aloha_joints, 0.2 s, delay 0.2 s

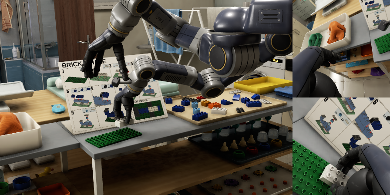R joints -15 58 -51 65 7 -95 71, 562 82 64, 0 0 -100, 96 -27 0, 26, tips 16 27 124, 23 68 125, 6 68 125, -10 43 56, -22 42 51. L joints -24 101 60 115 -74 -112 -83, 400 334 292, 0 0 -100, -100 0 0, 96, tips 15 12 123, 21 -106 124, 4 -106 125, -13 -107 122, -28 -104 102. Torso joints 579. Base. Camera -284 1100 487, 57 -78 -25, -81 -58 -3
[-0.426, 1.764, 1.039, 2.009, -1.300, -1.956, -1.449, 1.00, 0.015, 0.012, 0.123, 0.021, -0.106, 0.124, 0.004, -0.106, 0.125, -0.013, -0.107, 0.122, -0.028, -0.104, 0.102, -0.263, 1.012, -0.884, 1.136, 0.119, -1.653, 1.233, 0.27, 0.016, 0.027, 0.124, 0.023, 0.068, 0.125, 0.006, 0.068, 0.125, -0.010, 0.043, 0.056, -0.022, 0.042, 0.051, 0.579, 0.000, 0.000, 0.000]

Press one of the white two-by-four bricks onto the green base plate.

[-0.426, 1.764, 1.039, 2.009, -1.300, -1.956, -1.449, 1.00, 0.015, 0.012, 0.123, 0.021, -0.106, 0.124, 0.004, -0.106, 0.125, -0.013, -0.107, 0.122, -0.028, -0.104, 0.102, -0.257, 1.000, -0.888, 1.136, 0.116, -1.637, 1.227, 0.12, 0.018, 0.053, 0.115, 0.022, 0.054, 0.122, 0.006, 0.056, 0.120, -0.011, 0.042, 0.056, -0.021, 0.042, 0.050, 0.579, 0.000, 0.000, 0.000]
